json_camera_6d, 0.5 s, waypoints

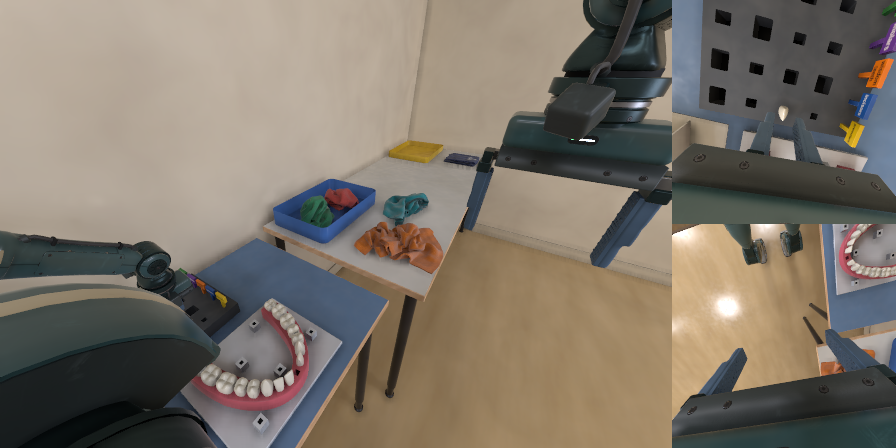R 219 11 276, 0 85 52, -82 -30 49, 110. L -413 239 623, -14 80 59, 53 -44 72, 27. Base. Camera 646, 0 -85 -52
{"right": {"position": [0.219, 0.011, 0.276], "rotation": [-0.577, 0.425, -0.697, -0.817, -0.301, 0.492], "gripper": 0.110}, "left": {"position": [-0.413, 0.239, 0.623], "rotation": [-0.833, -0.416, 0.365, 0.534, -0.436, 0.724], "gripper": 0.027}, "base": [0.000, 0.000, 0.000]}

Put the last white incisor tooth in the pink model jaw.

{"right": {"position": [0.219, 0.011, 0.276], "rotation": [-0.577, 0.425, -0.697, -0.817, -0.301, 0.492], "gripper": 0.110}, "left": {"position": [-0.414, 0.289, 0.657], "rotation": [-0.834, -0.416, 0.364, 0.534, -0.436, 0.724], "gripper": 0.033}, "base": [0.000, 0.000, 0.000]}
